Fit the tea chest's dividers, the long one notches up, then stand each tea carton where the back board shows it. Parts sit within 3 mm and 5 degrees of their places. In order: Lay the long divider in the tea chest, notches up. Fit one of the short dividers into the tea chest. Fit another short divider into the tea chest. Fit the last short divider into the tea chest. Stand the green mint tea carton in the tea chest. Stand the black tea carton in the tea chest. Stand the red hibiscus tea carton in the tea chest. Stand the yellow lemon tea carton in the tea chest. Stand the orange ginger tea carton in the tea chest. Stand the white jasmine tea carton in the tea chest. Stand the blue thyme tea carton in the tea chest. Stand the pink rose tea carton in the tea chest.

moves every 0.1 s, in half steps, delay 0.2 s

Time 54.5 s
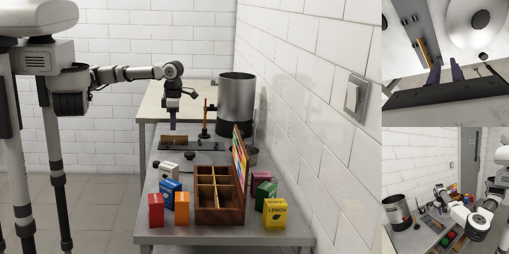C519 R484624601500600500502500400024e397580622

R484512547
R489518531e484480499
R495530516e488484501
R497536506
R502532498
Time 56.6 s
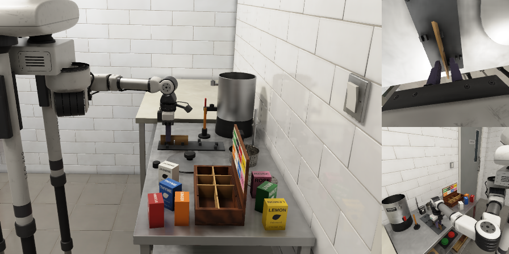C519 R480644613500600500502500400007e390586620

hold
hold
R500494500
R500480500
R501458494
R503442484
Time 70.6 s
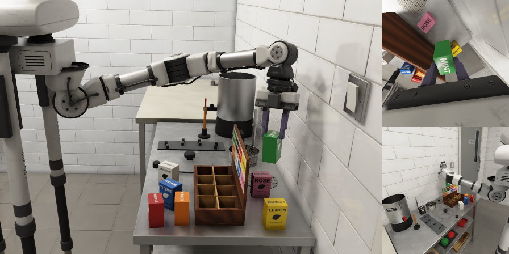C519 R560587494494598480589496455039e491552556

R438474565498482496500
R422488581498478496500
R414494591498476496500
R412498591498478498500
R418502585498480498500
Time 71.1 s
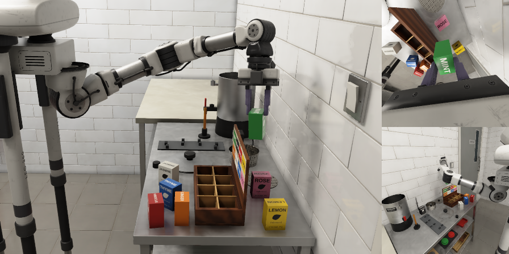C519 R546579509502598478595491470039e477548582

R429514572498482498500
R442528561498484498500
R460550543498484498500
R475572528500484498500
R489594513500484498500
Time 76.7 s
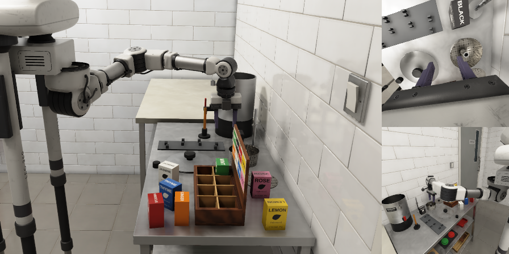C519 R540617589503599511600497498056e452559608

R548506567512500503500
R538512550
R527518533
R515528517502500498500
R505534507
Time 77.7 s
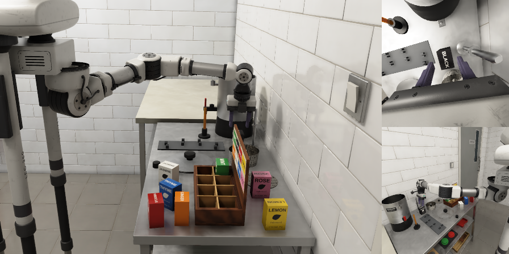C519 R553625607500598520600500498056e462564603

hold
hold
R500508500500498500500
R500518502500496500497
R500532502
R500538500
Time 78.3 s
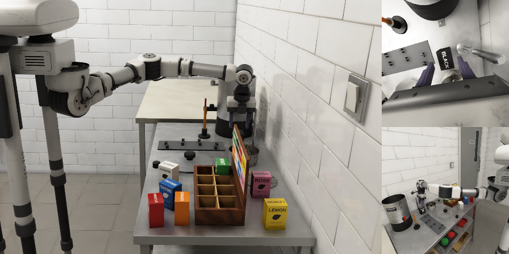C519 R553627608500598521600500499056e462565603

R500534500
R500522500
R500510500500500500497
hold
R500500500500500500497
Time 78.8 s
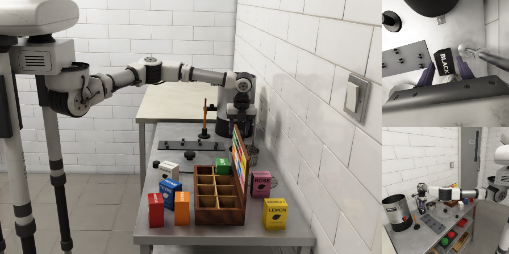C519 R553634608500598520600500500050e463568603

hold
R500500500500500500497
hold
R500500500500500500497
hold
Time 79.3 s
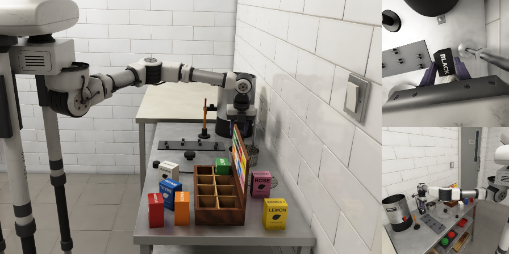C519 R553634608500598520600500500044e463568603

R500500500500500500497
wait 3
R500500500500500500497
hold
hold
R500490500
R500478500
R498456498
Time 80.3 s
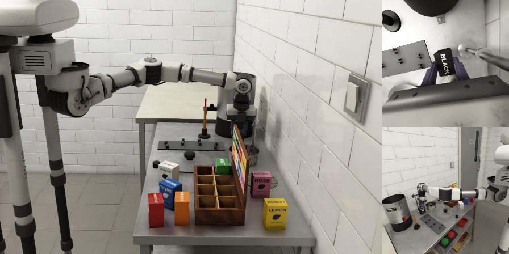C519 R553634608500598520600500500039e463568603

R495438493
R488420481
R477414466500500498500
R461422446500500496500
R448434429500498496500
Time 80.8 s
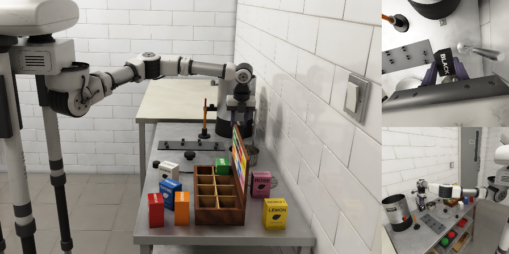C519 R551620605500598521600500500039e460559603

R438456410500498496500
R431472397501500494500
R430484387499500494500
R436486384
R447490379498498496500
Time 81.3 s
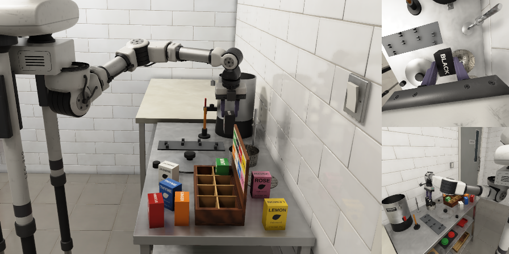C519 R537607584505597522600495500039e449549607

R457490374498500496500
R469490369499500494500
R480488368499500494500e555506467
R494490367e572524460
R501492372498500496500e577516447
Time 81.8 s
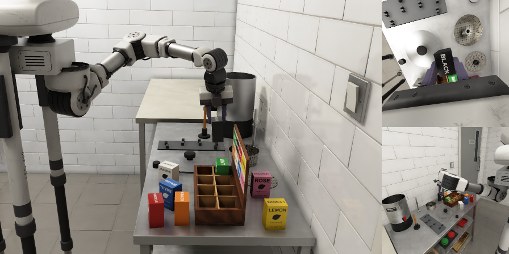C519 R525604553510597521599490501039e454545602

R506494382498498496500
R505494394500498496500
R506500412500500496500
R507504426
R505510448
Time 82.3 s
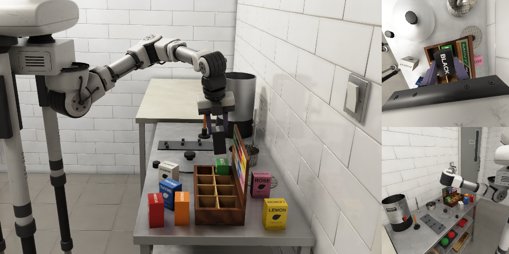C519 R525602524513597521599486502039e471545587

R501514464
R502526482
R501532494
R500528500
R500518500
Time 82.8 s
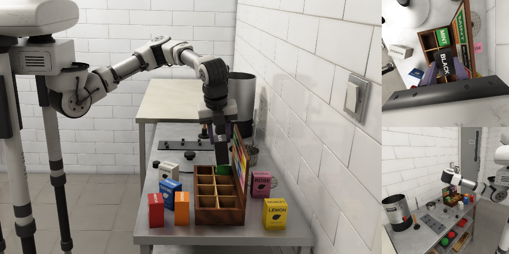C519 R526606513514597521599485501039e476547582

R500510500
hold
hold
R500500500
hold
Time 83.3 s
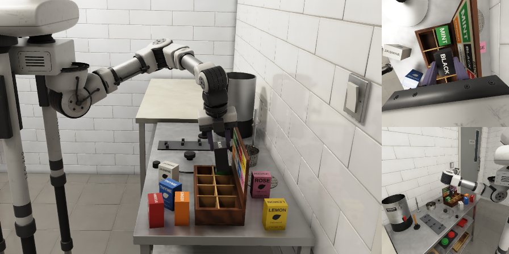C519 R526610513514597521599485501039e477548582

hold
R502510502
R504524502
R504542502500500502500
R504556500
R504560498
R504558500
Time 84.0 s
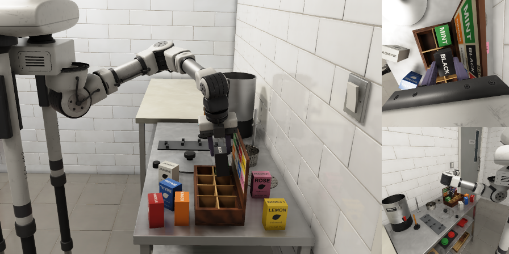C519 R527617514513597521599486501039e478552582

R504552500
R504546500
R502534500
R502524500500500500526
hold
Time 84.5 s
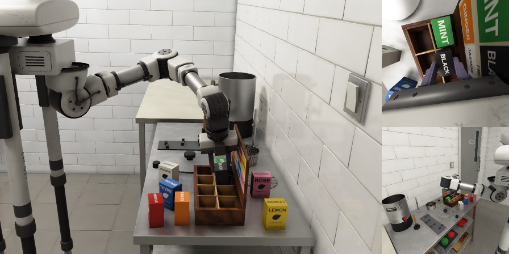C519 R528630514513597521599486501039e480558582

hold
hold
hold
hold
hold
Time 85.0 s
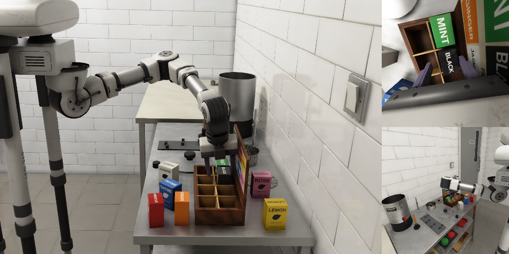C519 R528631514513597521599486501065e481558582

hold
R500490500
R500478500
R498464500
R494458495
R481458482498500500500
R463464467496498502500
R440472451494496503500
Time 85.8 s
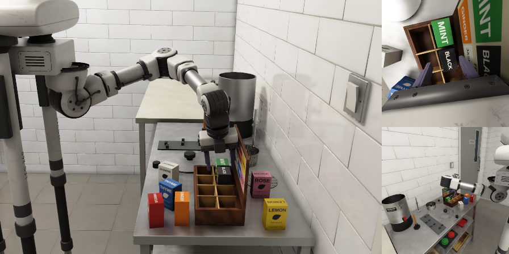C519 R527624513513597521599486501065e479554581

R425480437491492507497
R416488428487490509500
R412494424487490509500
R410496424487492507500
R412496424487492507497e521508468
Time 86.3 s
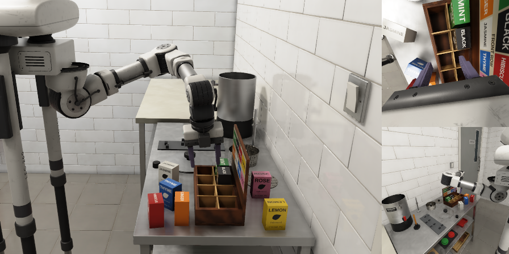C519 R510618499508599514599491508065e482552577

R414498426485490507500
R418500428487490507497
R427504437489492507500
R438506448492494505500
R455512462494496503500
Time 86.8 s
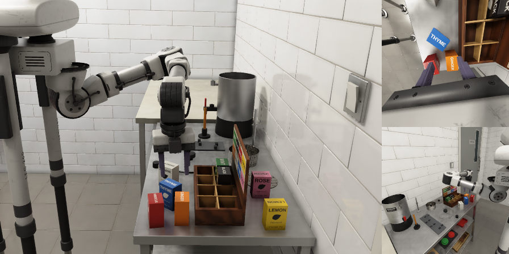C519 R488618480502600504599497516056e487553567

R470516473496498502500
R485526487
R494534495
R500530500
R500520500
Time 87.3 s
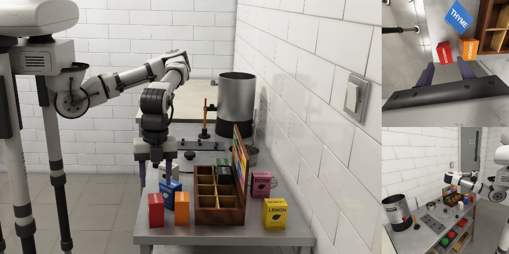C519 R480622473500600500598500519056e489555563

R500510500
hold
hold
hold
hold
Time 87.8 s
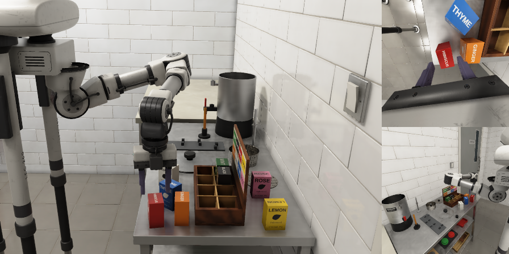C519 R479626473500600500598500519056e490557562

R500508500
R500518500500498500497
R500530500
R500534500
R500530500
R500520500500500500497
hold
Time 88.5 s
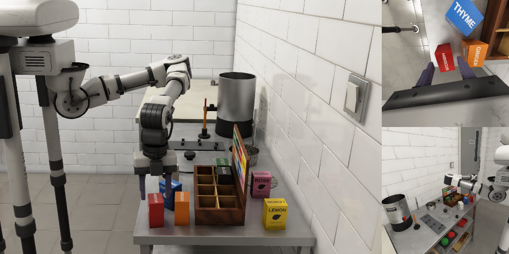C519 R479632473500600500598500520053e491560562

R500502500500500500497
hold
R500500500500500500497
hold
R500500500500500500497
